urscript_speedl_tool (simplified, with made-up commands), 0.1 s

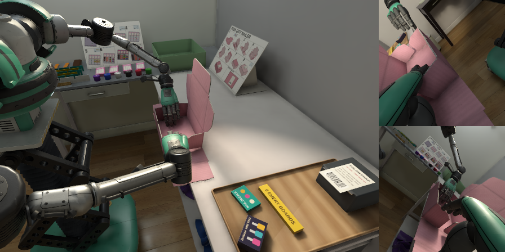R -73 496 520, -3 90 43, -22 -43 88, 96, tips 15 -10 123, 21 103 125, 4 105 125, -12 107 121, -28 104 102. L -120 569 859, 2 100 -2, -16 2 99, 96, tips 15 37 106, 22 -129 107, 4 -132 108, -13 -131 104, -31 -124 84. Base. Camera 1346, -2 59 81, 100 3 0

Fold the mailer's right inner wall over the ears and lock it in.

right: speedl(in_tool([0.142, -0.159, 0.040, -0.25, -0.10, 0.02]), a=5)
right: rq_move(0)
right: set_thumb([0.000, 0.000, 0.000])
right: set_index([0.000, 0.000, 0.000])
right: set_middle([0.000, 0.000, 0.000])
right: set_ring([0.000, 0.000, 0.000])
right: set_little([0.000, 0.000, 0.000])
left: speedl(in_tool([0.000, 0.000, 0.000, 0.00, 0.00, 0.00]), a=5)
left: rq_move(0)
left: set_thumb([0.000, 0.000, 0.000])
left: set_index([0.000, 0.000, 0.000])
left: set_middle([-0.001, 0.010, 0.001])
left: set_ring([0.000, 0.000, 0.000])
left: set_little([0.000, 0.000, 0.000])
set_base([0.000, 0.000, 0.00])
